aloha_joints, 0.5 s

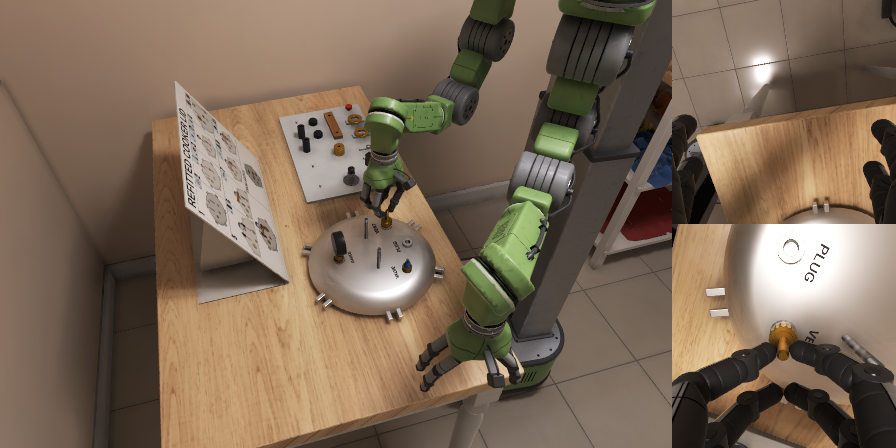R joints -40 1 30 86 111 159 117, 393 70 869, 0 0 -100, 83 56 0, 10, tips 18 -13 146, 18 13 146, -18 7 146, -18 -9 145. L joints 52 -7 78 39 125 142 -112, 356 552 938, 0 -1 -100, 100 -8 0, 126, tips 18 74 147, 18 -74 147, -18 -74 147, -18 74 147. Torso joints 724. Base. Camera 613 937 1730, -8 -69 -72, -99 15 -3
[0.912, -0.128, 1.364, 0.679, 2.176, 2.479, -1.963, 1.00, 0.018, 0.074, 0.147, 0.018, -0.074, 0.147, -0.018, -0.074, 0.147, -0.018, 0.074, 0.147, -0.707, 0.020, 0.521, 1.497, 1.931, 2.768, 2.049, 0.08, 0.018, -0.013, 0.146, 0.018, 0.013, 0.146, -0.018, 0.007, 0.146, -0.018, -0.009, 0.145, 0.724, 0.000, 0.000, 0.000]

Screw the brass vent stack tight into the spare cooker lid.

[0.912, -0.129, 1.365, 0.680, 2.176, 2.480, -1.964, 1.00, 0.018, 0.074, 0.147, 0.018, -0.074, 0.147, -0.018, -0.074, 0.147, -0.018, 0.074, 0.147, -0.726, -0.006, 0.688, 1.298, 2.062, 2.616, 1.074, 0.14, 0.019, -0.017, 0.147, 0.018, 0.016, 0.146, -0.018, 0.017, 0.147, -0.018, -0.015, 0.146, 0.724, 0.000, 0.000, 0.000]
